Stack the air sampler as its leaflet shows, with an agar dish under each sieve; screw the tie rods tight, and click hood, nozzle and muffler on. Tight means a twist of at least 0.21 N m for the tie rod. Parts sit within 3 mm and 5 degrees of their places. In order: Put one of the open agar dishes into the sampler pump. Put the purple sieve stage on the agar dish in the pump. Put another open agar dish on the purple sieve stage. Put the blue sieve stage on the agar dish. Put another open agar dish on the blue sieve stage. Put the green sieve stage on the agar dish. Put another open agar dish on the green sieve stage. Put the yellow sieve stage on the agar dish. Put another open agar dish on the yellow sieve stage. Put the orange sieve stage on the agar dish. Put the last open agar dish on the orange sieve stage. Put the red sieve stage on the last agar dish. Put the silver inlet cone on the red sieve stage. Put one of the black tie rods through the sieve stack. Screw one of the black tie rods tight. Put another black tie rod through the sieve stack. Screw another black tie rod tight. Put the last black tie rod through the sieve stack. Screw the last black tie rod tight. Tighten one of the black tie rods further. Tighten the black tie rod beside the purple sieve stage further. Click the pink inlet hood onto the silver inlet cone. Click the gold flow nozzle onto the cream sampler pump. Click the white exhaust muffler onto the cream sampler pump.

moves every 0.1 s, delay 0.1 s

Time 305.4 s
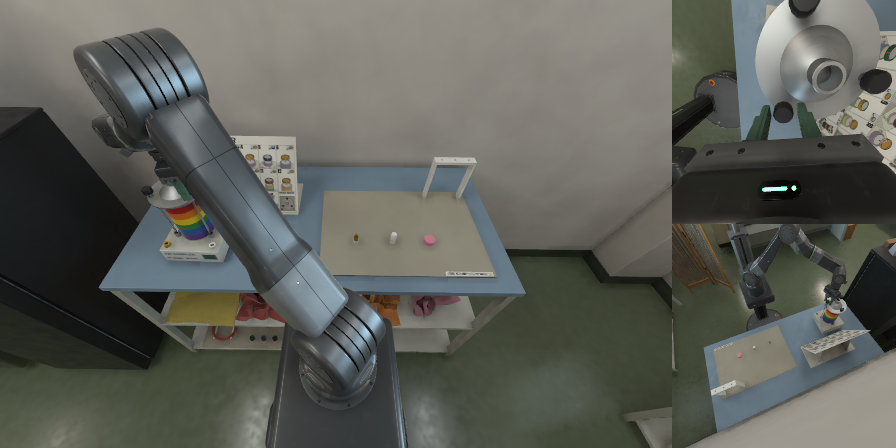C549 R390637397500600500469500595038e443535334 E501549

R501499499500443501500
R501499499500443500500
R501499499501443500500
R501499499501443500500
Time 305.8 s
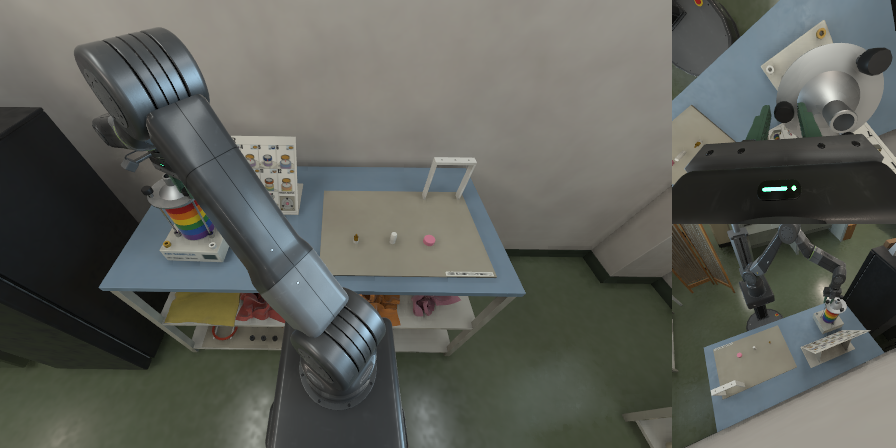C549 R390637396500600500409500541038e443535334 E501549

R501499499500444500500
R501499499500444500500
R501499499500447500500
R501499499500467500500
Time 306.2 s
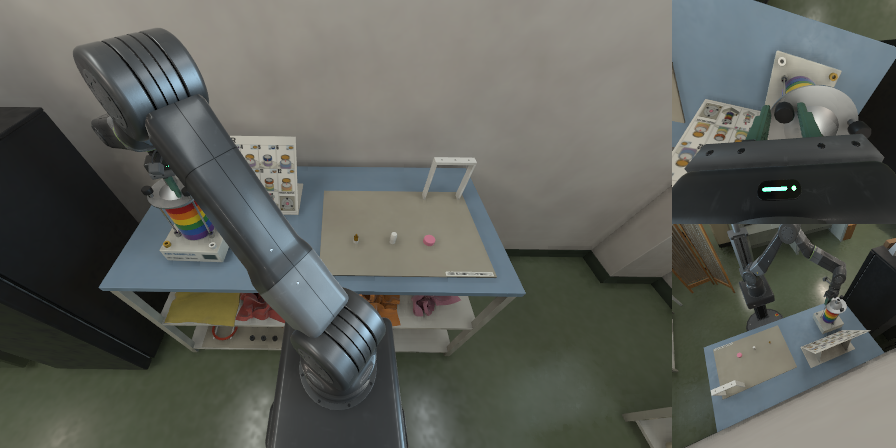C549 R390637396500600500409500459038e443535333 E501549

R501499499500488501500
hold
R501499499500500500500
R501499499
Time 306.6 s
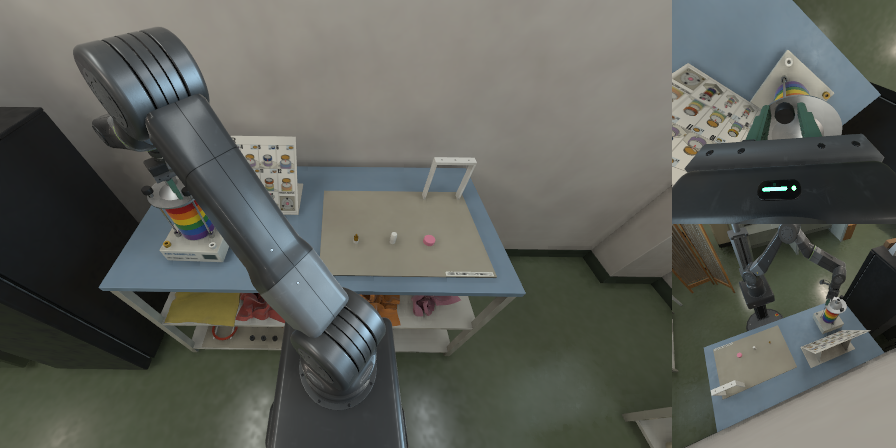C549 R390637396500600500425500434038e443534333 E501549

R501499499500501500485
R501499499500502500500
R501499499500507500500
R502499500500526500500
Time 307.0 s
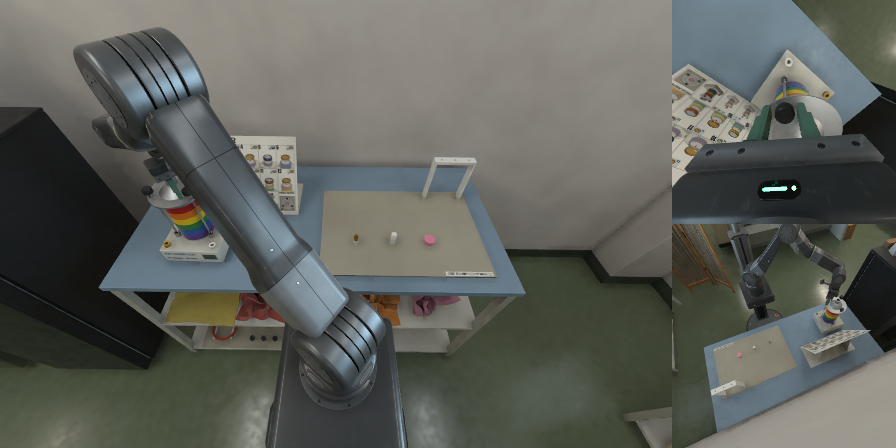C549 R390637396500600500424500435028e443535333 E501549

R502499500500546500500
R502499500500555500500
R502499500500557500500
R502499500500557500500
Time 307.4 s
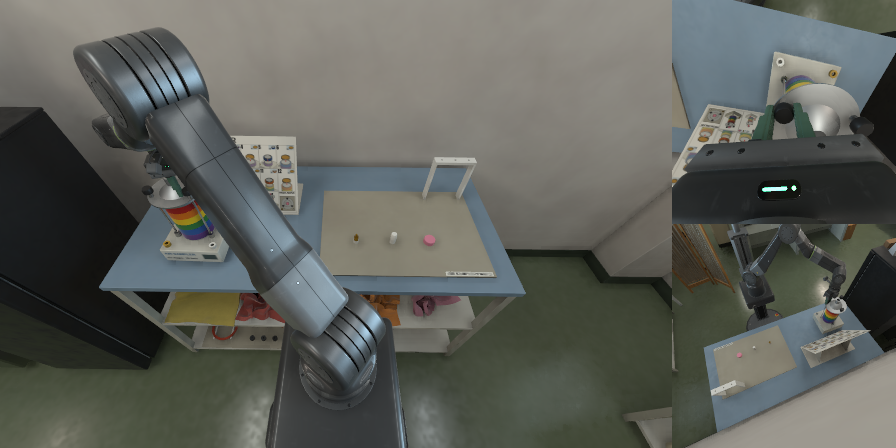C549 R390637396500600500401500485027e443535334 E501549

R502499500500557500500
R502499500500557500500
R502499500500558500500
R502499500500558500500
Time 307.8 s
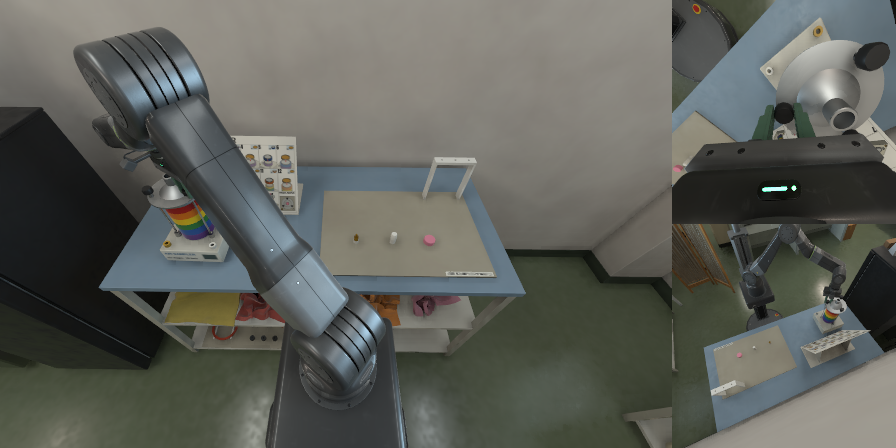C549 R390637396500600500423500564027e443534334 E501549

R502499500500557499500
R502499500500557499500
R502499500500557500500
R502499500500557500500
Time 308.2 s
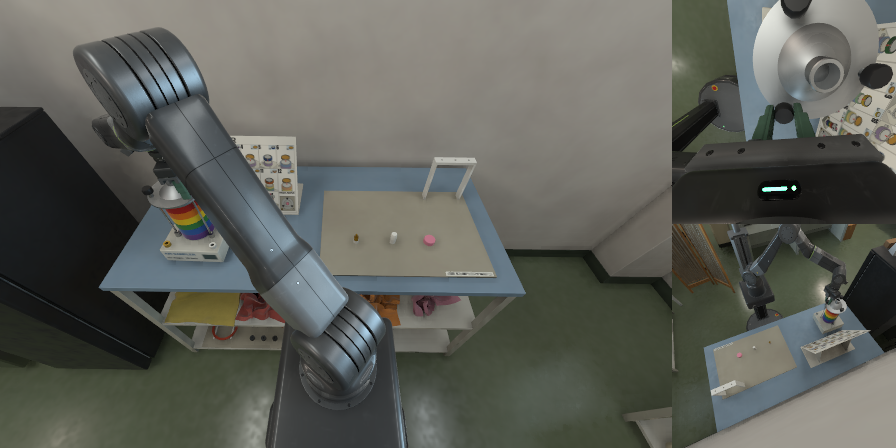C549 R390637396500600500497500600027e443535333 E501549

R502499500500557500500
R502499500500557500500
R502499500500557500500
R502499500500558500500
